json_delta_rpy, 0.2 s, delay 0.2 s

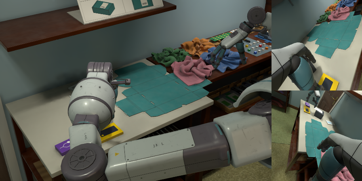R 683 -340 961, -3 -5 -100, 49 87 -6, 119, tips 21 -14 152, 30 130 154, 6 130 154. L 748 288 921, -2 -1 -100, -81 59 1, 59, tips 21 -4 153, 21 -112 154, 9 -55 93. Base. Camera -287 881 1732, 70 -48 -52, -57 -82 -2

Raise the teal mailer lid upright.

{"left": {"position": {"x": 1.9, "y": -20.7, "z": -1.6}, "rotation": {"roll": 0.5, "pitch": 0.3, "yaw": -7.1}, "grip": 0.54, "thumb": {"thumb_x": 0.0, "thumb_y": 1.4, "thumb_z": 0.0}, "index": {"index_x": 0.0, "index_y": -2.5, "index_z": 0.0}}}
